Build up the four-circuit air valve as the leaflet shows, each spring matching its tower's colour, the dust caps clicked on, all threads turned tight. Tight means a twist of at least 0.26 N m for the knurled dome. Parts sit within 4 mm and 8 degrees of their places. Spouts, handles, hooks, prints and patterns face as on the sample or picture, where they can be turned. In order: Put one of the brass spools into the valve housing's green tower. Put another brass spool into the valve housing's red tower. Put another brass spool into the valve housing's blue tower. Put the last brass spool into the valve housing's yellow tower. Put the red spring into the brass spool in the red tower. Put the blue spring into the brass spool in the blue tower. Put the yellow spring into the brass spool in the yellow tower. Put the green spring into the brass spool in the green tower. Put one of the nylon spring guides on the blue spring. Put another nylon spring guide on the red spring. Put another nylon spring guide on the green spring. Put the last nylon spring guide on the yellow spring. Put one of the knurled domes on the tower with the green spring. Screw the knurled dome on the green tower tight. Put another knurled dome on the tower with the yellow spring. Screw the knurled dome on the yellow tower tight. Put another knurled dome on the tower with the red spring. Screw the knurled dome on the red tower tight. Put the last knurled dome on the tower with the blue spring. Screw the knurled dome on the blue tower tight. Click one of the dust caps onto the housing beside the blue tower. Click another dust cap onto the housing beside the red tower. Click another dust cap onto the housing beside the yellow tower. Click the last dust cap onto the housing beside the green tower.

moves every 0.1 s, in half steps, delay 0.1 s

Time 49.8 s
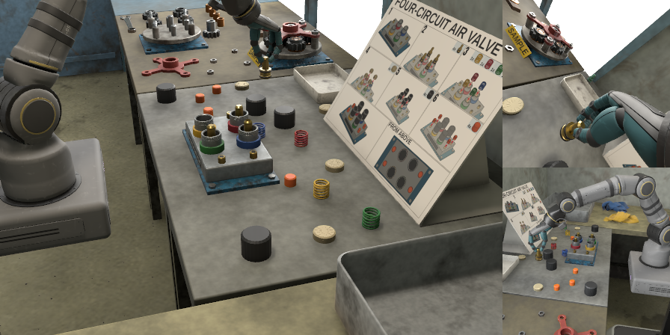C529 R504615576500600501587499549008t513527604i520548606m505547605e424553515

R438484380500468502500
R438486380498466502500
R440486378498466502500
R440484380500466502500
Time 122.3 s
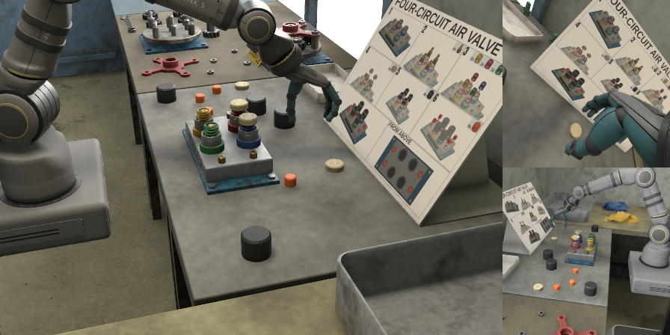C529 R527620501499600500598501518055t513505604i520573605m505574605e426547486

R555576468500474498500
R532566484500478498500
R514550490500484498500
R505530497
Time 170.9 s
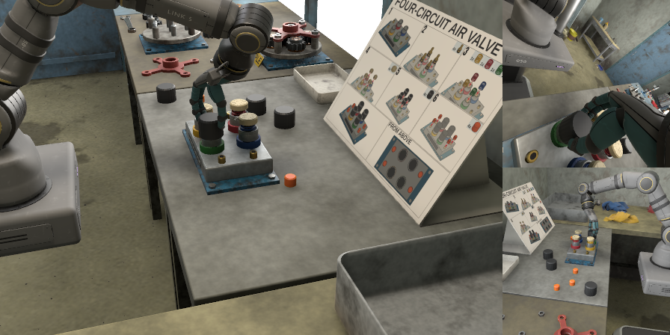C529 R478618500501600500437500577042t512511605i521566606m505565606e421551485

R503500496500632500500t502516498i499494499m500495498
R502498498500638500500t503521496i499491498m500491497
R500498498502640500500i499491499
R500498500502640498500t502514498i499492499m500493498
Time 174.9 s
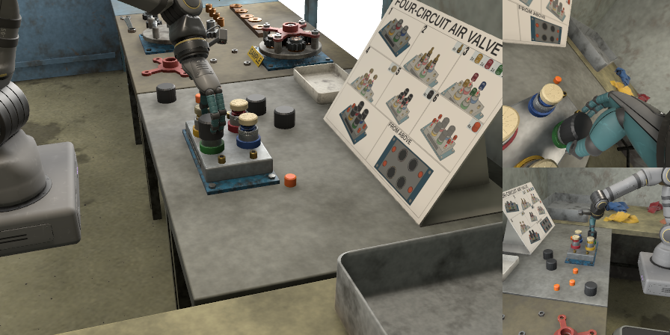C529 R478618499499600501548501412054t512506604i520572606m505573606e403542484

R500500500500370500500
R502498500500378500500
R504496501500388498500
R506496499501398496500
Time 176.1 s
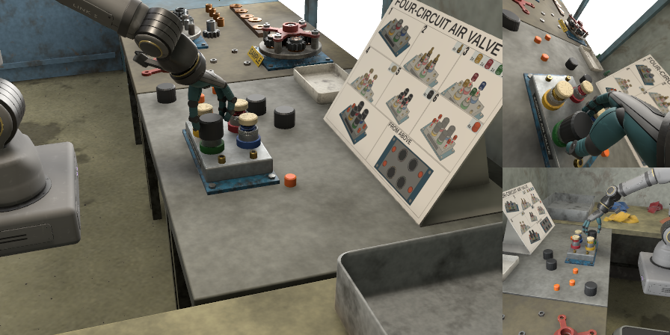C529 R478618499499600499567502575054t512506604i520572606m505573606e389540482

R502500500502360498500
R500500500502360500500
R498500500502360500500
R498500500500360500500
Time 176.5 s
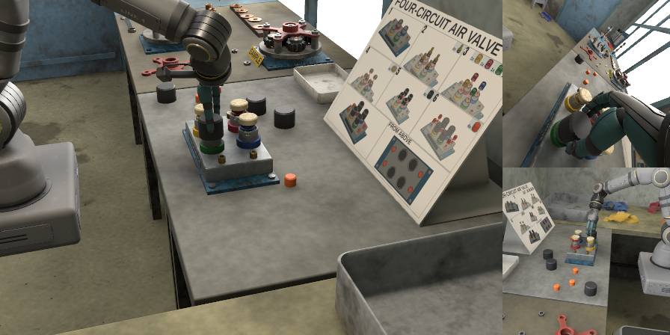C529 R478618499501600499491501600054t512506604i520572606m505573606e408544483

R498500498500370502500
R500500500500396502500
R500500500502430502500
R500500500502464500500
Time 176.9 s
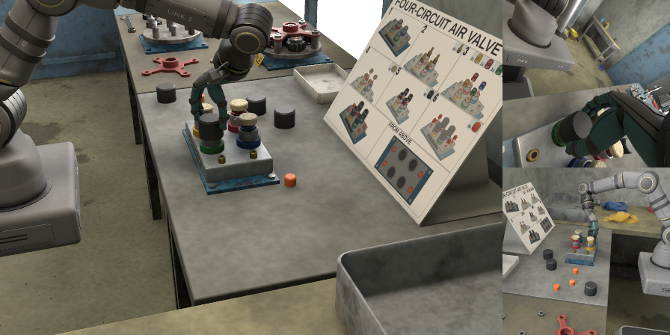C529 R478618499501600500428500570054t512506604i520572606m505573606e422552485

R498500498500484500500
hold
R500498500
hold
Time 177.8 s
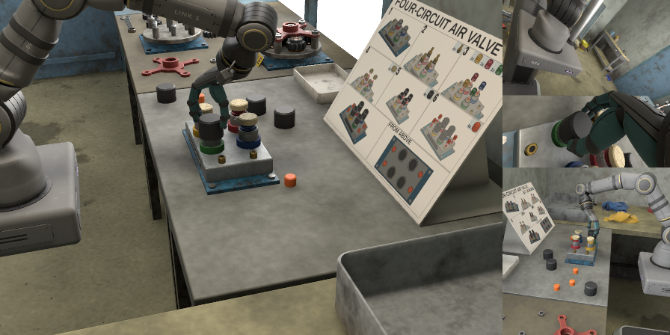C529 R478618499501600500422500562046t512510604i520569606m505569606e424553485

R500500500500536500500t500499500i500495500m500494500
R500500500500558500500i500500499m500494500
R502500498500588500500t501506500i499498500m500498499
R502500498500614500500t502515498i499495499m500496498
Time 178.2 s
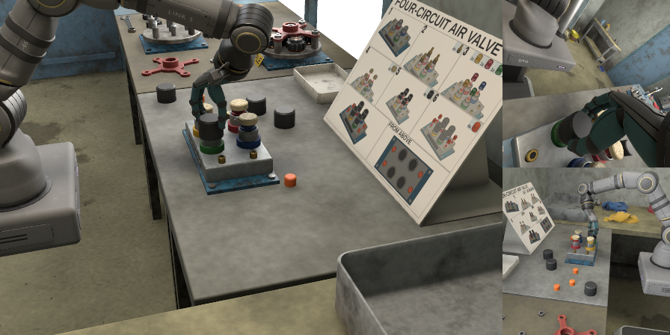C529 R478618500501600500435500576043t512510604i520566605m505564606e422552484

R502500498500630500500t503522496i499491499m500492497
R500498498502638500500
R500498500502640498500t503520496i499489498m500490497
R500498500502640498500
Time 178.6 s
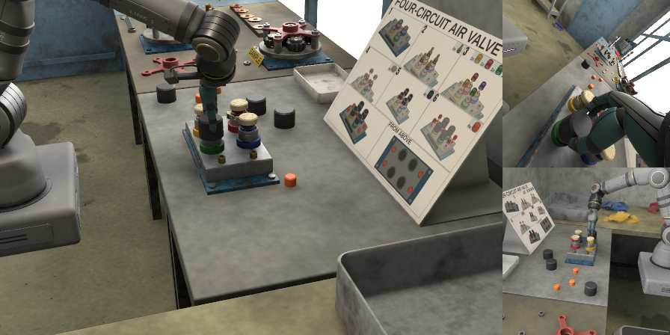C529 R478618499500600499500501600039t512513604i520565605m505564605e409544483

R500498500500636500500
R498500500500632500500
R500500500500620500500
R500498502500606498500
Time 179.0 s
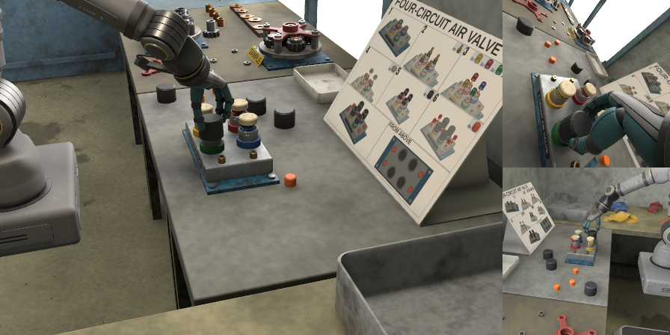C529 R478619499499600499572501569039t511513604i520565605m506564605e390540482

R500498502500594498500
R499498504500588498500
R501498504498586498500
R501498504498586500500
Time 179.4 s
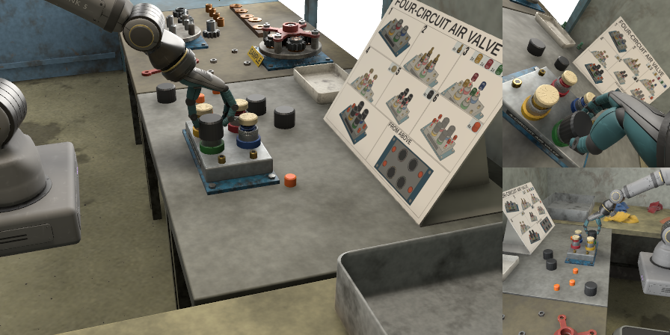C529 R478619499499600500599501517039t511513604i520565605m506564605e382540483

R502500502498592500500t506520497
R502500502498608500500
R502498502496626499500
R504498503496636497500
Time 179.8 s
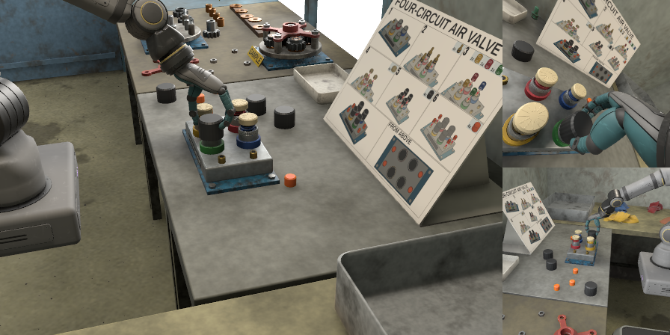C529 R478619499498600501593502463039t511514604i520565605m506565605e384540487

R504498503496640497500
R504498503496640497500
R504498501498640500500
R504498501498642502500
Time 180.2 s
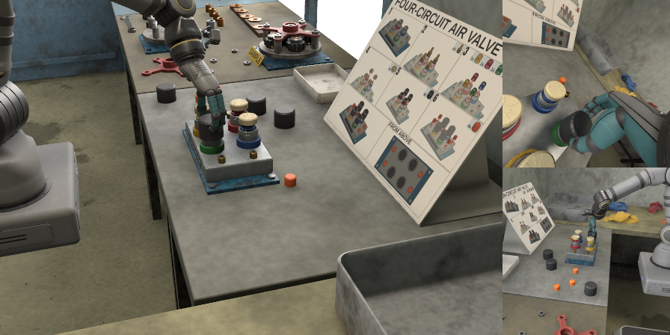C529 R477619499500600501538501408039t511513605i520565605m506564605e403542485

R504498501498632502500t506520496m499489498
R504498501497606504500
R504498501498574502500
R504498499498542502500
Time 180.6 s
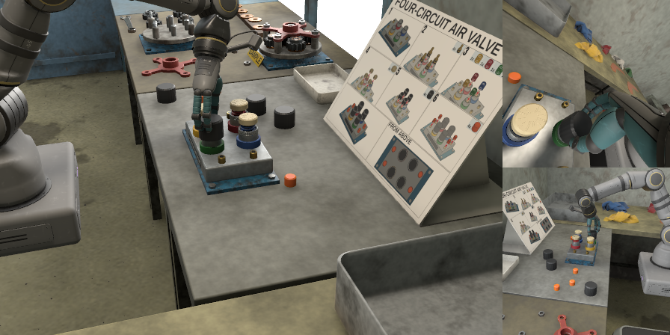C529 R477619499500600501464501407039t511513605i520565605m505564606e420550486

R504498499
hold
hold
R502500498500500500500
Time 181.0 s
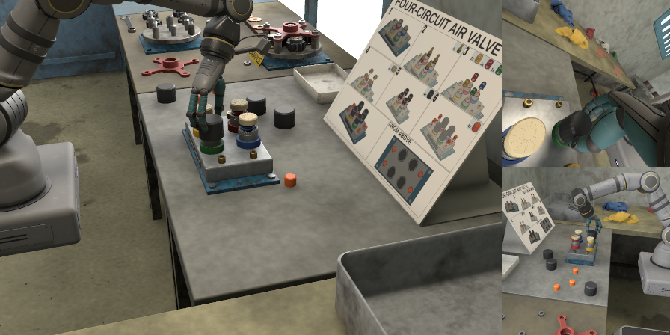C529 R477619499500600500447500415039t512513605i520565605m505564606e423553486

hold
hold
hold
hold
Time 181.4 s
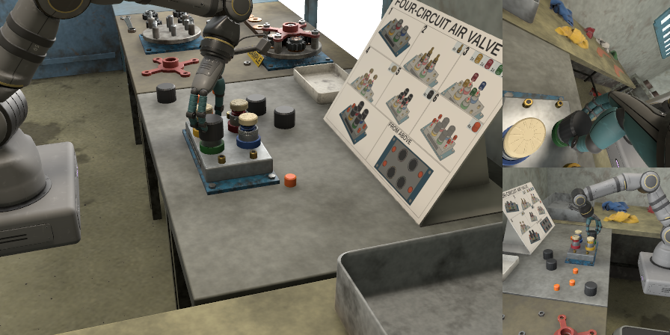C529 R477619499500600501447501415039t513513605i520565605m505564606e423552486

R504498499500496502500t502510499i500494500m500495499
R504498499500492502500t499500500i500499500m500499500
R504498499500486502500t500499500i500501500m500501500
R504498499500478500500t500499500i500501500m500501500
R504498499500458500500t501498500i500502500m500502500
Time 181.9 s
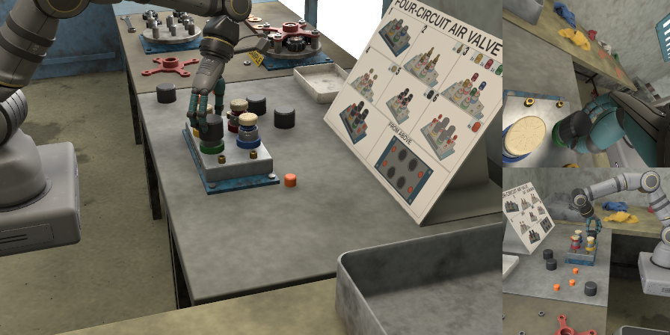C529 R477619499500600501451500413042t512511605i520567605m504565606e422552486

R504498499500436500500t500497500i500502500m500503500
R502500498500406500500t500494500i500506500m501508500
R502498498500382500500t500496500i500504500m501507499
R500498498500368500500m501504499
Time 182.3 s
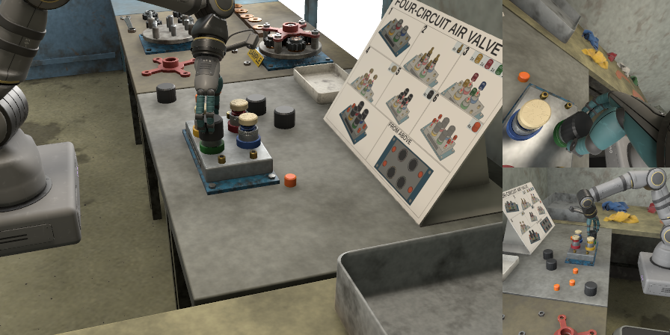C529 R478619499500600501489501401051t512507605i520572605m505571606e417548486

R500498498498362500500
R500500500498360500500m500499500
R500500500498362500500
R500500500500368500500
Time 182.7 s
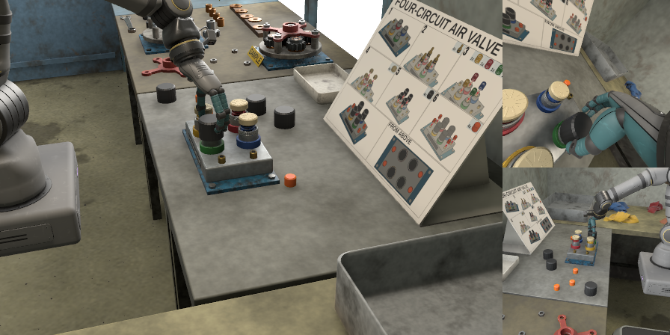C529 R478619499499600500564501423054t513506605i520572605m505573605e398541485

R500498500500378500500
R502496500500388498500
R504496501500398498500
R506496499500406498500
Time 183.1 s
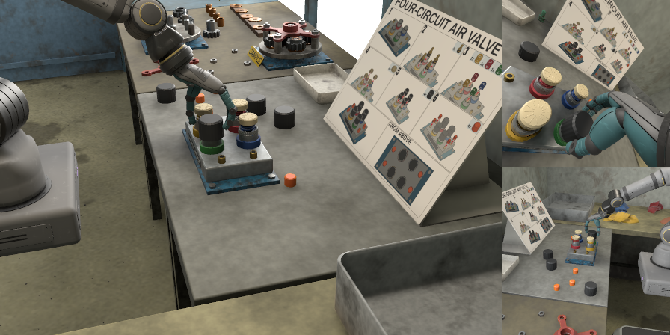C529 R477619499498600500599502484054t513506605i520572605m505573605e383540486

R507498497500410498500
R504500499500410498500
R504500499500408498500
R504498501500400498500
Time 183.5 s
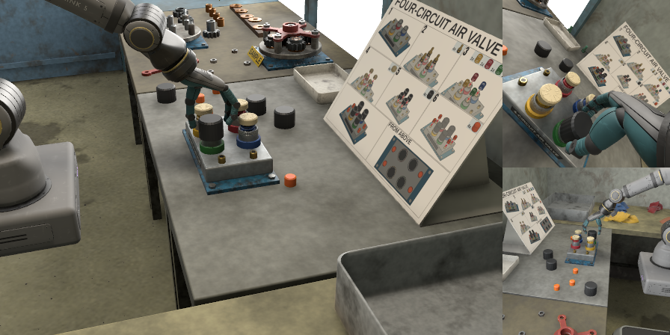C529 R478619499499600499593502536054t513506605i520572605m505573605e383539482

R504496501502384498500
R504498503502370498500
R502498500503362496500
R502500500502360498500
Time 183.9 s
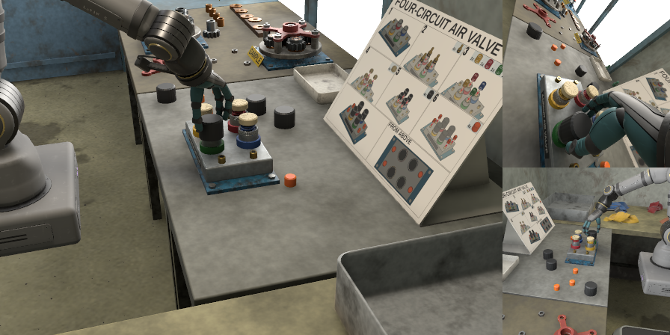C529 R478619499499600499551501586054t513506605i520572605m505573605e394540482

R500500500502360498500
R498500500500360500500
R498500500500360500500
R498500500500370502500
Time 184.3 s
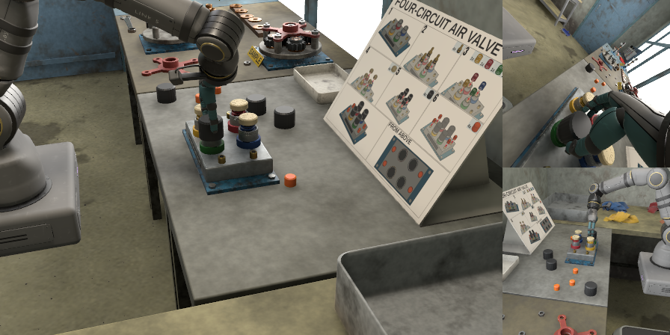C529 R478618500501600500471501596054t513506605i520572605m505573605e412546484

R500500498502396502500
R500500498502430502500
R500500500500462500500
hold
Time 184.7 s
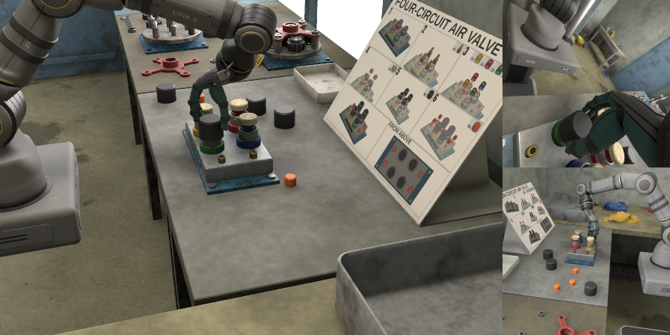C529 R478619499500600501423500564054t513506605i520572605m505573605e424553486

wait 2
R500498498
hold
R500498498500502500500t500503500i500496500m500496500
R500500498500504500500i500495500m500495500
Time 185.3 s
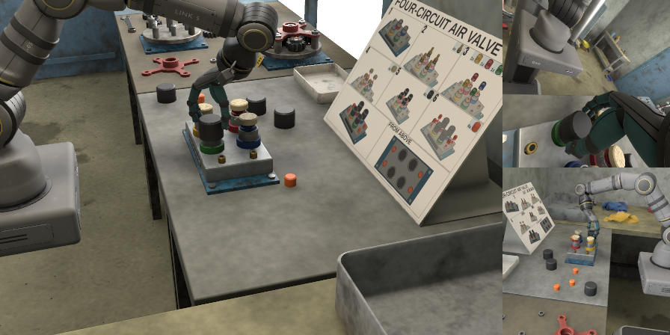C529 R478618499501600500421501561054t513506605i520572605m505573605e424554486

R498500498500508500500t500503500i500495500m500495500
R498500498500514500500t500503500i500495500m500495500
R500500500500528500500t500503500i500495500m500495500
R502500500500548500500t500504500i500495500m500495500
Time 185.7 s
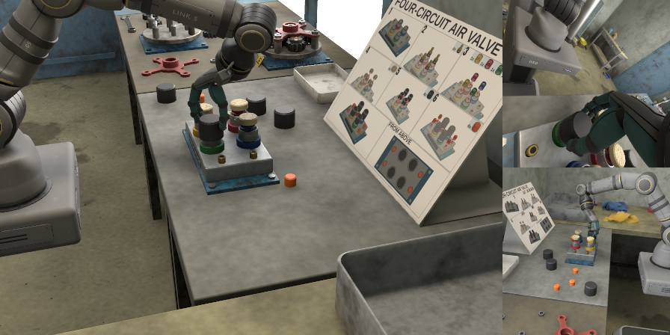C529 R478619499501600500424501565044t513510605i520566605m505566605e424553486

R502500500500572500500t500499500i500501500m500500499
R502500498500600500500t500505499i499497499m500497499
R502500498502622500500t501513498i499493499m500494498
R502498498502636500500t501519497i499490499m500490498
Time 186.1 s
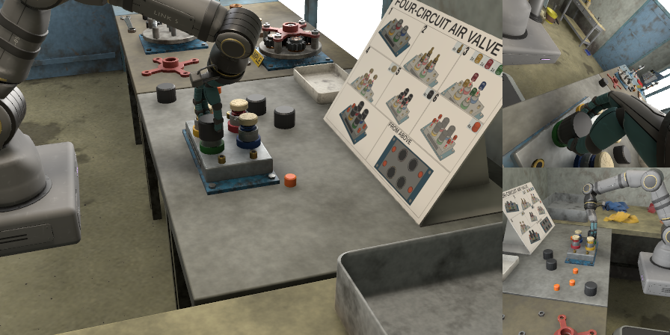C529 R478619499501600499460501592041t512511605i520565605m505565605e418549484

R502498498502640500500i499490499
R500498498500640500500t502519497i499488498m500489498
R500498498500638500500
R500500498500634500500t503520496
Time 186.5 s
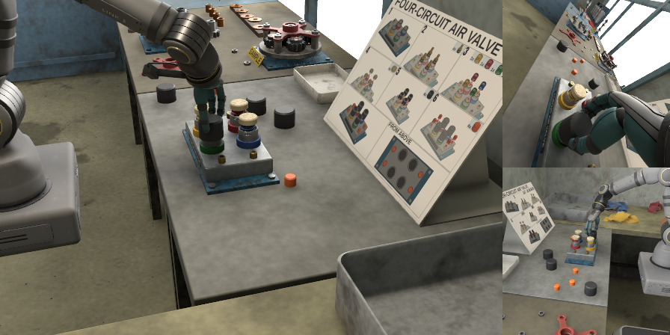C529 R478619499500600499540501592039t512512604i521564605m506564605e401542483

R500500498500628500500i498490498
R500500498500614498500
R500498498500598498500
R500498500500588498500
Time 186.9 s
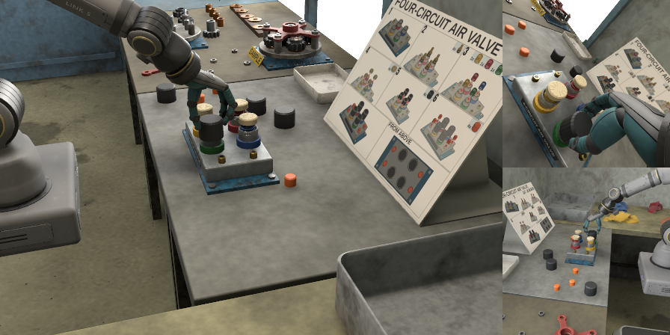C529 R478619499499600499591501542039t512513604i521564605m506564605e386539481

R500498500498586500500
R500500500498586500500
R502500500498586500500
R502500500498598500500t504518497i498488498
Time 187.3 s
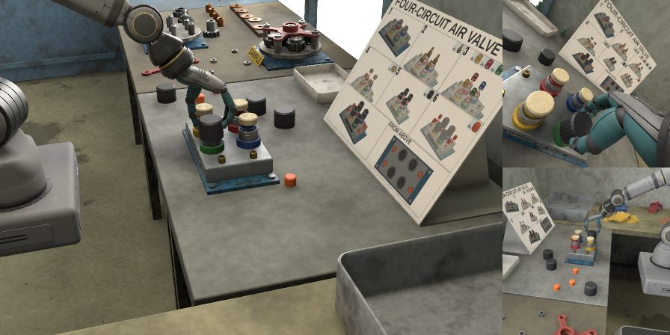C529 R478619499499600500600501493039t512513604i521565605m506565606e381540485

R502500500498616500500
R502498498498632500500
R502498500498638500500
R502498500496640499500
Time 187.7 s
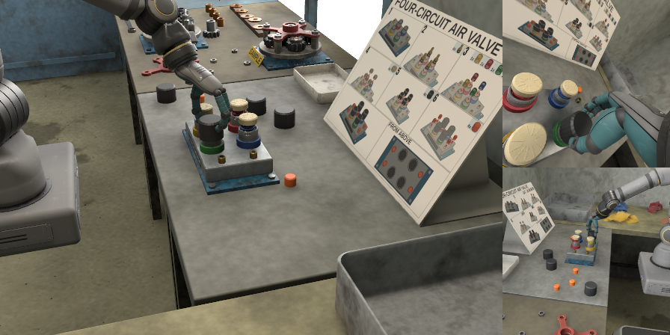C529 R478619499499600501573502432039t513513604i521565605m506564605e389540486

R502498500498642500500
R500498500498642502500
R498498500498642502500t509519497m499488497
R500500500500476500500t513519497m498488496
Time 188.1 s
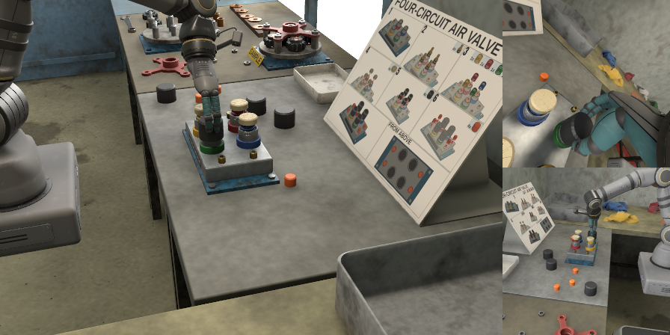C529 R478619499501600501501501400038t505513604i521563605m507565606e409545485

Rt516519497
Rt520519497m498487496
Rt512520496m499489497
R506498501t506520496m499491497
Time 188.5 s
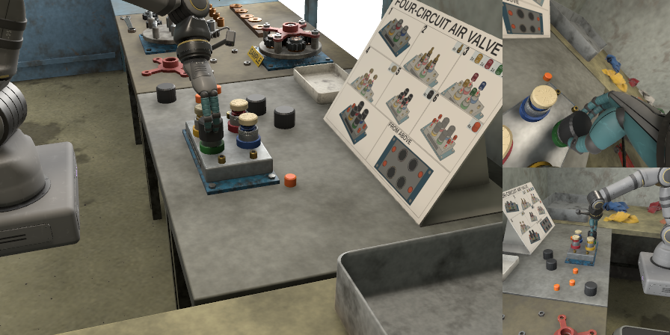C529 R477619499501600502521501402039t514512605i520564605m505563605e407544486

R504500501500502500500
hold
hold
hold
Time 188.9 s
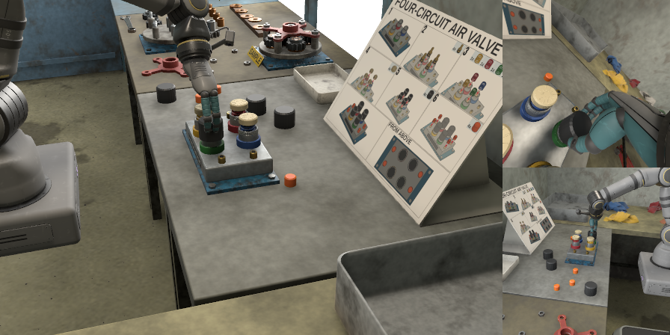C529 R477619499501600502521501402039t514512605i520564605m504563605e406543486

R502500500500500500500
hold
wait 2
R502500500500500500500
Rt504520497
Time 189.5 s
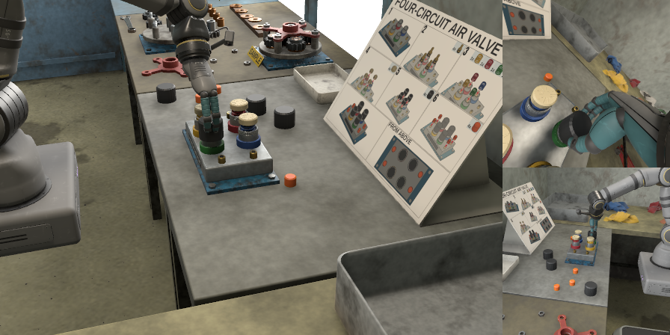C529 R477619499502600502521501402039t514512605i520564605m504563605e406543486

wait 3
R504500501500498502500t502510499i499494499m500495499
R506498501499494504500t500500499i500499500m500499500
R506498501499490504500t500499500i500501500m500501500
R506498501500482502500t501499500i500501500m500501500
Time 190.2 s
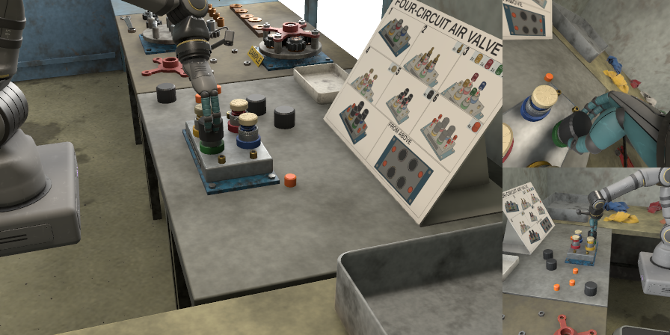C529 R477619499501600502522502403040t513511605i520565605m504563605e406543485

R506498501500466500500t501498500i500502500m500502500
R504498501500448500500t501498500i500503500m500502500
R504500499500424500500t500495500i500507500m501508500
R504500499500406500500t500497500m501508500
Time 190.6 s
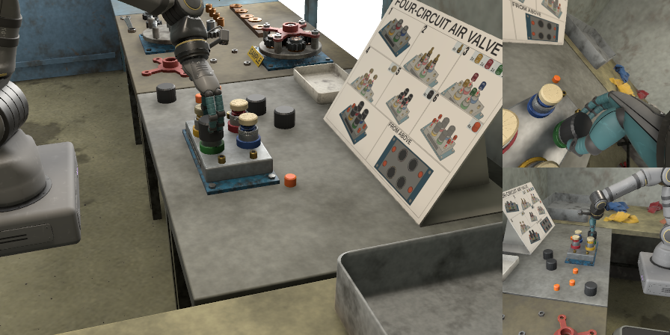C529 R478619499500600502539502408045t513509605i520567606m504566605e402542485

R504498499500394500500t499498500i500503500m501505500
R502498500500390500500
R502498500500388500500
R502498502500392498500
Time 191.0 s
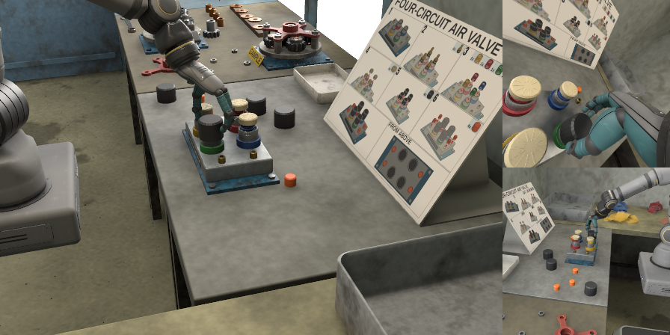C529 R478619499498600502583503444054t513506605i520573606m505573605e389540486

R504496501501410496500
R504496499499434496500
R504498499498460498500
hold
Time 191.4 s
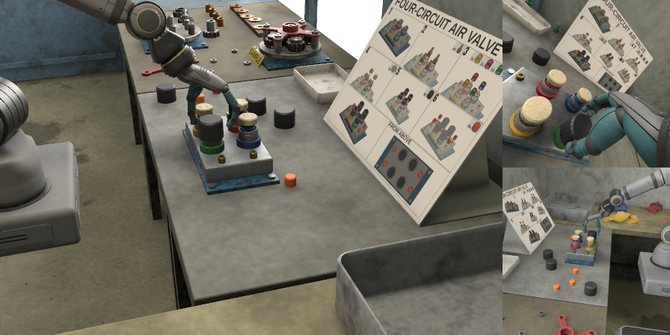C529 R478619499498600501600502495054t513506605i520573606m505573605e382540485

hold
hold
hold
R500500498500502500500t500502500i500499500m500498500
R498500498500506500500t500505500i500496500m500495500
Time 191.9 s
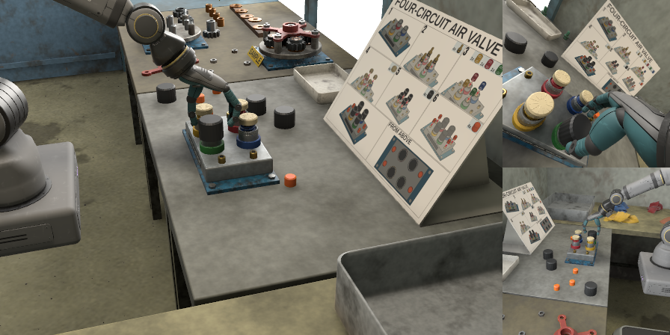C529 R479619499499600500600501504054t513506605i520573606m505573605e382540484

R498500498500508500500t500505500m500495500
R498500498500508500500t500505500i500496500m500495500
R500500498500510500500t500499500i500496500m500495500
R502500498500514500500i500495500m500495500
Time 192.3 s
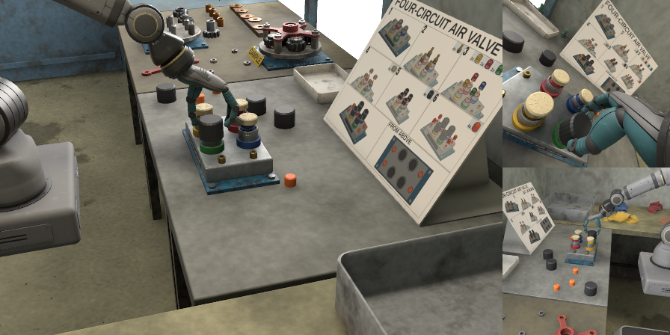C529 R478619499499600500600501500046t513509605i520569606m505568605e382540485

R502500500500526500500i500495500m500495500
R502500500500538500500i500494500m500500499
R500500500500552500500i500494500m500501500
R500500498500562500500t501512499i499494499m500494499
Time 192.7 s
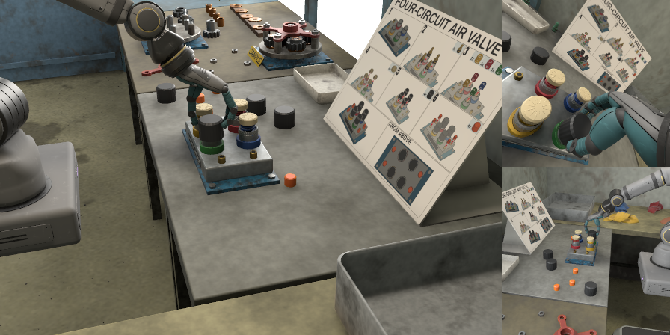C529 R478619499499600501599501487043t513508605i520563606m505565605e382540486

R499500496500570500500t502525496i498489497m500487497
R499500496500572500500t503533491i498484495m499483494
R499500496500572500500t504531492
R499500494500572500500t508532491i497482495m498480493
